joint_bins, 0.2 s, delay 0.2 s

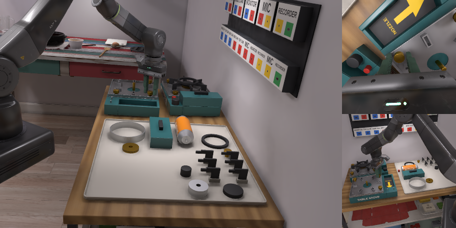R joints 14 55 65 0 60 167, 637 -208 81, 0 0 -100, 1 100 0, 33. Torso joints 439. Base. Camera -517 -817 532, 85 37 -39, 43 -90 10

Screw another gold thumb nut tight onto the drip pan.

128 128 127 128 129 43 76 128 128 128 128
